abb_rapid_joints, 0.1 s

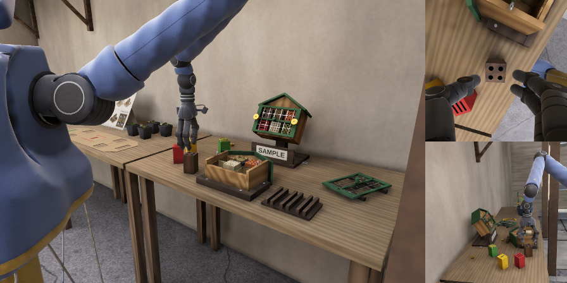R joints -14 127 9 138 -59 18 -17, 482 -441 137, -1 -1 -100, -98 21 1, 58, tips 0 -41 176, 15 40 179, -15 39 178. Torso joints 590. Base. Camera -648 -688 480, 95 12 -28, 13 -99 -1
MoveAbsJ [-14.3,127.2,9.4,137.7,-58.7,17.8,-17.3], vmax, fine, tool0;
g_MoveTo 58.1;
Set_thumb [0.0,-40.8,176.3];
Set_index [15.2,40.1,178.5];
Set_middle [-15.2,39.5,178.2];
Set_torso [590.0];
Set_base [0.0,0.0,0.0];

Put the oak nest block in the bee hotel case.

MoveAbsJ [-15.5,126.2,9.0,137.8,-57.8,16.0,-17.5], vmax, fine, tool0;
g_MoveTo 58.7;
Set_thumb [0.0,-41.1,176.3];
Set_index [15.2,40.5,178.6];
Set_middle [-15.2,40.6,178.2];
